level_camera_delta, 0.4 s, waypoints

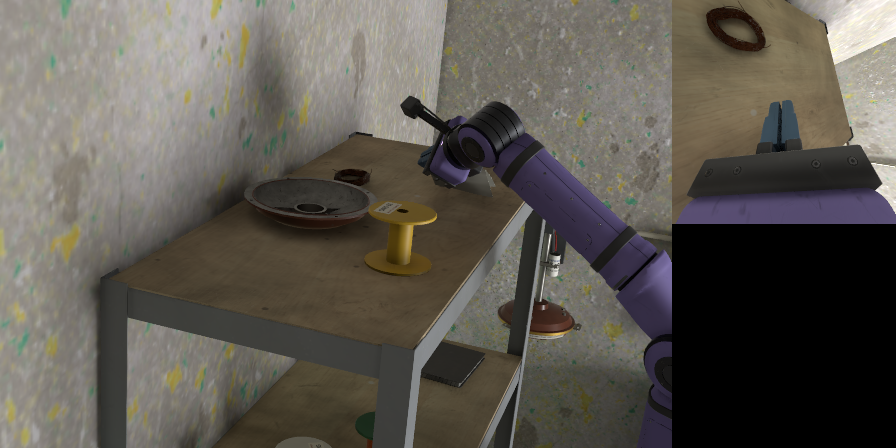R 186 421 1565, -33 47 82, 35 -75 57, 2. Camera 881, 2 32 95, 100 -7 0

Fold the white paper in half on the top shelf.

R500500500500500500540
